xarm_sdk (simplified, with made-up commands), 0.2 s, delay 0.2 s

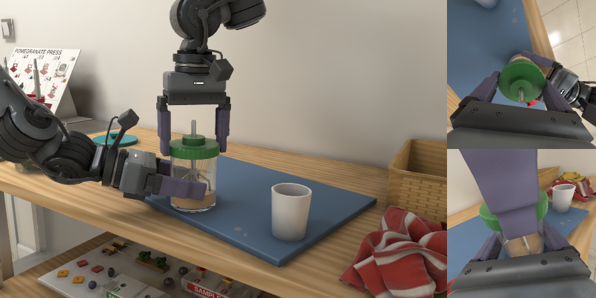R 281 135 53, 60 76 -23, 79 -62 0, 81. L 279 134 118, 0 0 -100, -49 -87 0, 88. Base. Camera 724 -308 275, -63 74 -25, 75 66 3
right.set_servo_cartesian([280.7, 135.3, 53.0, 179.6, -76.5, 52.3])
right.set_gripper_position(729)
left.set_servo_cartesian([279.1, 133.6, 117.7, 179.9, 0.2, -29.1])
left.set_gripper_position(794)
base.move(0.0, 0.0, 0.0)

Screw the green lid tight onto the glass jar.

right.set_servo_cartesian([281.1, 135.4, 53.2, 179.7, -76.5, 52.3])
right.set_gripper_position(561)
left.set_servo_cartesian([279.0, 133.6, 116.7, 180.1, -0.2, -68.4])
left.set_gripper_position(633)
base.move(0.0, 0.1, 0.0)
